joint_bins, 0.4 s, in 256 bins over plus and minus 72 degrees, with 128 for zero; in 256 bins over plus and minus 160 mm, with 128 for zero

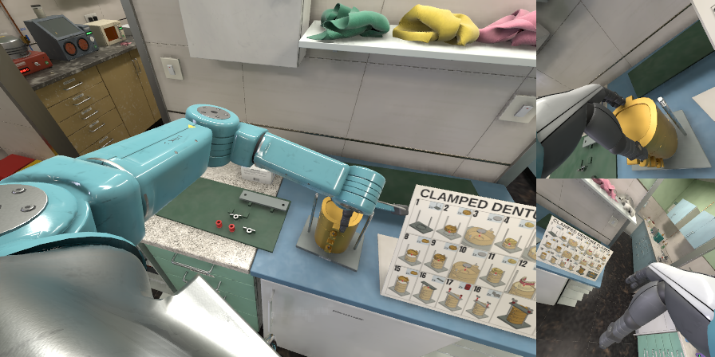R joints 68 109 -16 111 111 -98 15, 251 -468 548, 0 0 -100, 100 1 0, 96, tips 15 -12 123, 21 106 124, 4 106 125. L joints 75 30 -95 102 38 -93 114, 495 153 154, 4 -3 -100, -80 -60 -1, 86, tips 15 1 125, 24 -98 126, 7 -102 125. Torso joints 489. Base. Head 40 44. Camera 85 53 640, 55 46 -70, 64 -77 0

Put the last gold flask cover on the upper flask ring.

128 128 128 128 128 128 128 255 128 128 128 128 128 128 128 128 128 129 128 129 129 128 127 128 189 128 128 128 128 128 128 128 128 128 128 128 128 128 128 128
